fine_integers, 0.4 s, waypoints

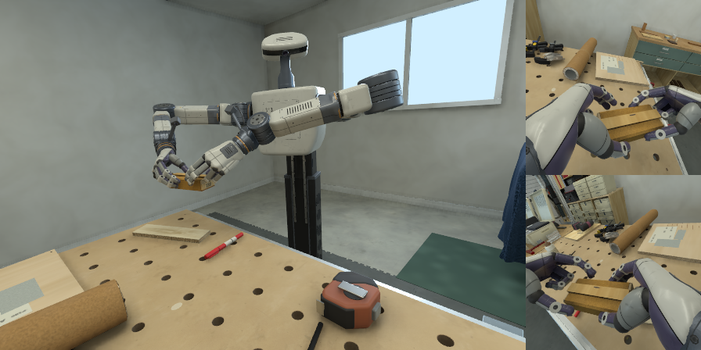R 570 -140 163, 0 79 -61, 100 1 1, 50, tips 15 15 124, 23 80 125, 6 80 125, -10 43 56, -22 42 51. L 570 -74 176, 0 -75 -67, -100 0 0, 67, tips 15 -7 125, 24 -88 125, 6 -90 125, -10 -40 66, -22 -39 59. Base. Camera 1129 420 338, -86 -45 -23, -45 89 -8
57045,-13999,16303,-16616,-16943,-8260,5001,1508,1494,12443,2297,7994,12548,641,7998,12489,-1006,4314,5585,-2181,4192,5054,56978,-7376,17647,17199,-17245,7729,6734,1534,-654,12462,2356,-8819,12540,632,-8958,12523,-969,-4031,6620,-2155,-3922,5932,0,0,0

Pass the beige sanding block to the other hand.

56995,-13970,16363,-16606,-16939,-8275,3511,1888,5793,10948,2171,5722,12133,586,5802,11802,-1017,4339,5569,-2143,4193,5051,56946,-8047,16448,17205,-17244,7756,5183,1527,-776,12475,2356,-8527,12559,625,-8576,12602,-984,-4025,6611,-2100,-3925,5931,1,0,1
